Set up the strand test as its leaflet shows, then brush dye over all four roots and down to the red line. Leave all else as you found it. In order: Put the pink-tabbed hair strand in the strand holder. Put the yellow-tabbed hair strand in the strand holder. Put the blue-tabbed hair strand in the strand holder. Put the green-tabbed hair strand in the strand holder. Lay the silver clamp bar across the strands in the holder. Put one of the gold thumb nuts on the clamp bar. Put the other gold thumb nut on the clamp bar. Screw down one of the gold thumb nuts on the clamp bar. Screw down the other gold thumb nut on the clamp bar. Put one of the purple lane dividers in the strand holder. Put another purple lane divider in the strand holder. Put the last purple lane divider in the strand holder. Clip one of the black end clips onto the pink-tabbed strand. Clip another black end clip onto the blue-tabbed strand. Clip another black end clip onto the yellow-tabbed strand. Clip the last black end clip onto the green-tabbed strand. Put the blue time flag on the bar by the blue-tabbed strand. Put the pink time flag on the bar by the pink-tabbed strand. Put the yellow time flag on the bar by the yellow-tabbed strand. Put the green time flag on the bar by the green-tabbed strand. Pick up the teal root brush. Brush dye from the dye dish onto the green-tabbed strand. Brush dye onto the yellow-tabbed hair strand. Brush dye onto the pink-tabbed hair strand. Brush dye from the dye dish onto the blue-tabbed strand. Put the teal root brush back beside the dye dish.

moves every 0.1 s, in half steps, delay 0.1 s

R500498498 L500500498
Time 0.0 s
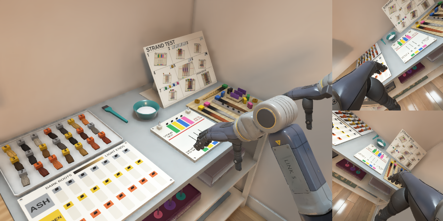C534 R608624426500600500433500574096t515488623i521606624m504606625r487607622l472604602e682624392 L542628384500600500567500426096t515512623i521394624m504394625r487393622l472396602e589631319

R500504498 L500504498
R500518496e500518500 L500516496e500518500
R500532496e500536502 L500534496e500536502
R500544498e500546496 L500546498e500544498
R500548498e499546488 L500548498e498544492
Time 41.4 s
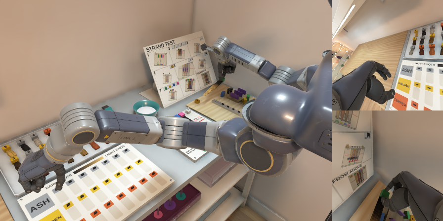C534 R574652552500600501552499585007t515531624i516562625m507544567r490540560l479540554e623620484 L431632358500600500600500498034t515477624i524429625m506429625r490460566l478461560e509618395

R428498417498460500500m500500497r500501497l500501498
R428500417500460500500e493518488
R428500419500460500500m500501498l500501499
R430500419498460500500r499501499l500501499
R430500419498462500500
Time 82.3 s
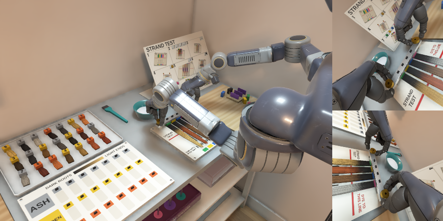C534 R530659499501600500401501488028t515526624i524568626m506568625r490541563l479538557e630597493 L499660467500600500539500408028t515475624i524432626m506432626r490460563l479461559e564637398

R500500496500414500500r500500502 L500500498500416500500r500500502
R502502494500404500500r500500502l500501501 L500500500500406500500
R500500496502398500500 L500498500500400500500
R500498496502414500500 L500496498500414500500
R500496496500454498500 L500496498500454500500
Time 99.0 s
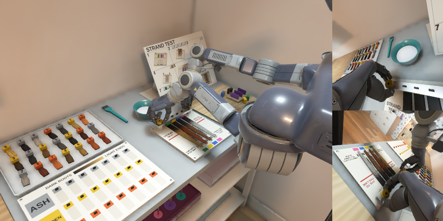C534 R530660499501600501454501411021t515528625i524564626m506564625r490541566l478540559e604610485 L498660468500600500598500479021t515472625i524437625m507435626r490460566l479461559e571630402

Rt500500499m500495500 Lm499500500
R502500498500508500500t500506499i499494499m500499500e508498504 L500500498500508500500t500498499i499501499m500501499
R502500498500544500500t501513497i499490498m500497498r500500498l500500499e550520508 L502500498500544500500t501489498i499503498m500505498r500500499l500500499
R502500500502582500500t502519495i498489497m500494496r500500497l501500497 L502500498500582500500t501482496i498505498m500508497r500500497l500500497
R502500498502598500500t503520494i498488496m499492496 L502500496500598500500i499507498e483518489
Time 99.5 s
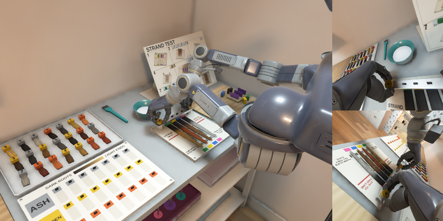C534 R530660499501600501428501431018t513530624i525563626m507563625r490541564l479540558e615615486 L498660468501600500586499448018t516471624i524439625m507437625r490460565l479461558e571633400

R502500498500602502500t505521493i497487496m499491496r500500497 L500500496500600500500t500482495i499508498m499509497r500500497
R500500498500600502500r500500497l500500498e559560471 L498500498502600500500t500481494i499510497m499510496r500500497l501499498
R500500498502598502500l500500498e528570459 L498500498502600500500l501499498
R500498498502598500500r500500497l500500498 L498500496502598500500r500500497l501499498
R500498498500598500500l500501498 L498500496502598500500i498508497l500500498
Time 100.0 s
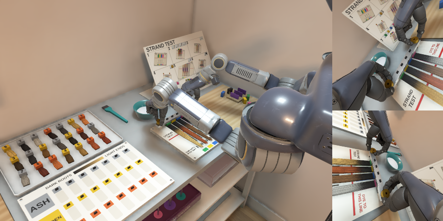C534 R531660499501600500402501519017t513531624i524563626m506562625r490540560l479540555e628630479 L499661468500600500508500400017t516471624i524440625m506437625r490460560l479460555e558634402

R500500498502600500500r500501497l500501498 L498500498500600500500r500499497l500500498e417464528
R500500498502602500500 L498498498500604500500
R500498498502602500500i498486495r500501498l500501498 L498498498502602500500r500499498l500499498
R500498498502598500500 L498500498502596498500
R500498498502586500500 L498498500500586498500
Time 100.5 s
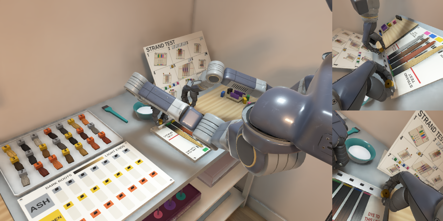C534 R531660499500600500458500591017t513530624i525563626m506562625r490541557l478541552e617635473 L499661467500600500423500436017t517471624i524439625m506438625r490459557l478459552e534623408

R500498500500552500500t506521494i497487496r499501499 L498498500500552500500t498480493m500508497r500499499
R500498500
hold
Lt496481494r499499499
Rt504516495i498490497m500494498 Lt497486496i499507498m500507497
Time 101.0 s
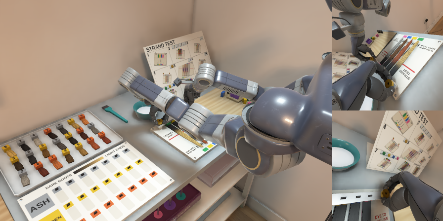C534 R531660499500600500480500598017t514530625i524563626m506561625r490542556l478541551e611635472 L498661467501600500411501455017t517470624i524439625m506437625r490458556l478459551e527618408

Rt501506499i500497499m500498499 L500498500t499495499i500502499m500502499r500499500
R500496500500494498500t500499500i500501500m500501500 L500498500500494500500t501501500i500499500m500499500r501501500
R500498500500462498500t500498500i500502500m500502500e531498511 L502498500500462500500t500502500i500498500m500498500e536522500
R500500498500426500500t500498500i500503500m500504500 L502500500498424500500t500503500i499497500m500497500
R504500498500406500500t500497500i500505500m500505500e571500511 L504500498498404500500t499503500i500497500m500497500
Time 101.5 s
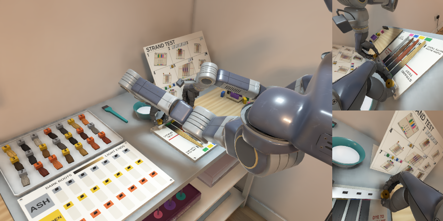C534 R531660499501600500453500588023t514526625i524565626m506564625r490542556l478541551e618635474 L498660468501600501428501431023t518473624i524436625m506435625r491458556l478459551e536623408

R502500498500396500500t500497499r500499502l500499501 L504500498498398500500i500498500
R500498498498396500500t501499499m500503500r500498506l501498505 L502500498498398500500
R500500498498400500500i500500499r500500505l500499504 L498500498498402500500e581532478
R500498498500402502500t501501500r500500503l500499503 L498498498498404500500t499499500i500498500m500499500r500501502l500500502
R500498498498402502500r500500502l500500502 L500498498500404500500r499501506l500501503
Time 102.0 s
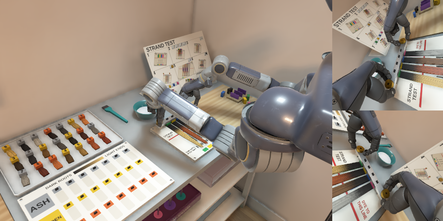C534 R531661499501600501401501511028t515525624i524568625m506568625r490541562l478540556e628630479 L498661468501600500515500401027t517475624i524433625m506433625r491459557l478459552e559635402

R498498498498402500500r500500502 L500498498500402502500t498499500r499501505l500502506e563504483
R498498496498400500500r500500502l501500502 L500498498498400500500
R500498496500398500500r500500502 L500498500498400500500t499500500r500500502l500500503
R500498496500398500500r500500502l500500502 L500500500498400500500r500500502l500500502
R498496496500408500500 L500498500500408502500r500500502
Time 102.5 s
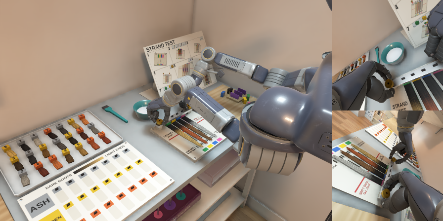C534 R531660499501600501434501425028t515525624i524568625m506568625r490541565l479539558e611617485 L498661468501600500590499456027t515474624i524432625m506432625r490460563l478460558e572632400

R498496496500446500500r500499501l500500501 L500496498500446502500r500500502
R502498496500484500500r500499501 Lr500500502l501500501
R504500498 L500498498498498500500r500500502
L502498498
L500500498500500500500
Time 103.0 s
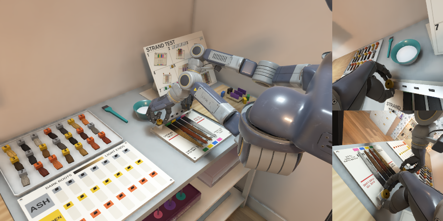C534 R531660499501600500454501411028t515525624i524568625m506568625r490540566l478539559e603612484 L498660468500600500598500478028t515475624i524432625m506432625r490460566l479460559e572630402

hold
R500498496t500505500i500496500m500496500 Lt500495500i500505500m500505500
R500496496500500502500 L502498496
R500496496t500505500i500496500m500496500 L502496496t500499500i500505500m500505500
Rt500499500i500496500m500496500 L500498498i500506500
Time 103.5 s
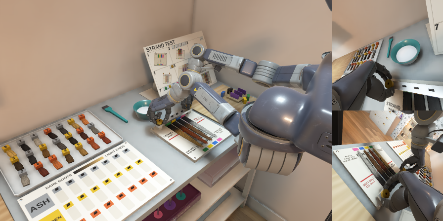C534 R530660499500600500454500411021t515528625i524565625m506564625r490540566l478539559e604612484 L498660468500600500598500478021t515472625i524436626m506435626r490460566l479460559e572630402

R500500496t500499500i499500500m500496500 Li500506500m500501500
R500500496m500496500 Li500506500
R500500498500510500500t500502500i499499500m501500500 L502500498500510498500t500492499i499502499m500504499
R502500498500546500500t501510498i500495499m500498499r500500499e550524506 L502500498500548498500t501485496i498505497m500507497r500500497l500500498e504510490
R502500498500584500500t501512497i500494499r500500497l501500497 L502500496500584500500t501483496i498506497m499508497
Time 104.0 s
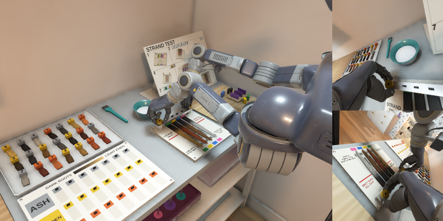C534 R530660499500600501440501420020t514528625i523564625m506562625r490540566l478539559e609615485 L498661468501600500593499463018t516472625i524440626m506437626r490460565l479460559e572631401

R504498496500600500500m500496498 L502500496502598502500t501484495r500500497l501500497
R502498496500602500500t503513496i499493498m500494497r500500497 L500498496502602500500t501482494i499509497m499509496r500500497
R500498496500600500500t504514496i498492497m500492497r500500497l501501498 L500498496500602500500t501480494i499510497m500510496l501499498
R500498496500600502500t505517495i498490497m499491496l501501498e535552466 L500500496502602500500t500481494r500500497l500500498e437492521
R502498496500600502500t506519494r500500497l500500498 L500498496502600500500i498509497l500500498
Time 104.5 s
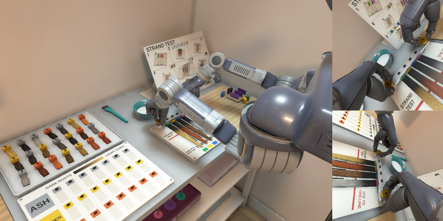C534 R530661499500600500400500503018t513529624i523563625m506561625r490540561l479540555e627630479 L499661468500600500523499403017t516471624i524440625m506438625r490460561l479460555e561634401

R502496496500600500500r500501497l500500498 L498498496502598500500r500499497l500500498
R500498494500600500500l500500498 L498498498502600500500
R498498494502604500500i498489496r500501498l500501498 L498498498500604500500r500499498l500499498e405452526
R498496496502602498500 L498498498500602500500
R498498496502596500500r500501498l500501498 L498498498502596498500
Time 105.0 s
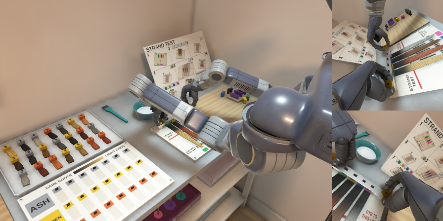C534 R531661499500600499445500584017t514530624i523563625m505561624r490541558l478541552e620636473 L499661468500600500433500426017t517472624i524440625m506439625r490459557l478459552e538625407

R498496496502580500500 L498498498500580498500t497480493m500507497r500499499l500499499
R498496496502544500500 L498498498500544500500
Ri499489497r499501499
Lr499499499
R498496498500500498500
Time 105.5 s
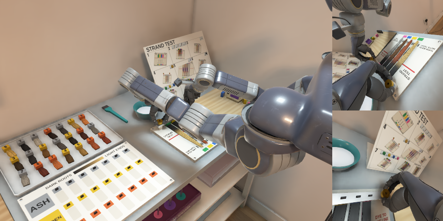C534 R531661499499600500480499598017t514530624i523563625m505561624r490542556l478542551e611636471 L499661467501600500411501455017t517471624i524440625m506438625r490458556l478458551e528618408

hold
hold
Rt503512497i499493498m500495498 L500496500t498487497i499506498m500506498
R498494498500492500500t501503500i500498500m500499500 L500496500500494500500t499497499i500501499m500501499
R496496498500460500500t500499500i500501500m500501500e531498511 L500496500500460500500t500501500i500499500m500499500
R496498498500424500500t500498500i500502500m500503500 L500498500498424500500t500502500i500498500m500498500e568544495
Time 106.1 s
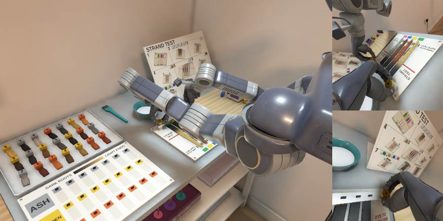C534 R531660499500600500474500596019t514528625i524564626m505561625r490542556l478542551e614636472 L498661467501600501413501450019t517472624i524439625m507437625r490458556l478458551e531620408

R500498498500406500500t500498500i500504500m500504500 L502500500498406500500t500503500i500497500m500497500
R502500498500398500500 L502500498498398500500t500503500i500497500m500496500
R502500498500398500500t500499500e547482522 L500500498498398500500m500497500e589542480
R500498500500400500500 L500500498498400500500
R500498500500402500500i500501500m500501500r500499502l500499502 L500500498498402500500t500499500i499497500m500499500r500502503l500500502
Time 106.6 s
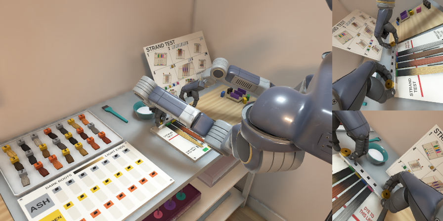C534 R530661499501600500407501538026t514526625i524568626m505566625r490542556l478542551e628632477 L498661468501600500488500401027t516476624i524435625m507432626r490458556l478458551e555633403

R500498500500404502500m501502500r500499503l500499503 L500498498500404502500t499499500r500502506l501502505e569514479
R500498498500402502500t501500500r500499507l501497504 L500498498500404502500r500502506l500501503
R500498498500400500500r500499506 L500500498498400500500i500499500r500500503l501502505
R498498496500398500500l501498503 L498500498498400500500r500500502
R498498496500398500500r500500502 L500498500498400500500r500500502
